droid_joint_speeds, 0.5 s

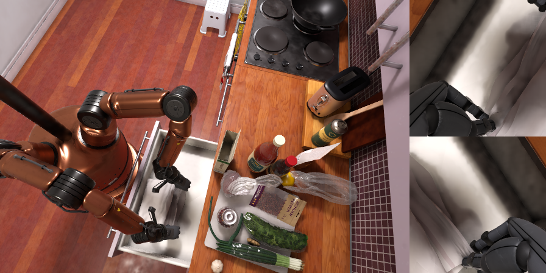R joints -42 85 -27 71 -113 -21 104, 512 184 741, -9 -10 -99, 58 80 -13, 0, tips 13 34 106, 18 45 106, 3 41 107, -10 38 102. L joints 50 49 25 132 -142 51 133, 374 311 746, -11 -8 -99, -80 -58 13, 0, tips 15 -32 105, 14 -44 106, 5 -38 53, -9 -36 47. Torso joints 94. Camera 549 261 1833, -29 24 -93, 52 85 6

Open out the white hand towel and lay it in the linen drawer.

[0.00, -0.01, 0.03, 0.04, 0.02, 0.03, -0.04, 1.00, 0.000, 0.000, 0.000, 0.000, 0.000, 0.000, 0.000, 0.000, 0.000, 0.000, 0.000, 0.000, 0.00, 0.04, 0.00, 0.02, -0.03, 0.05, 0.04, 1.00, 0.000, 0.000, 0.000, 0.000, 0.000, 0.000, 0.000, 0.000, 0.000, 0.000, 0.000, 0.000, 0.000]
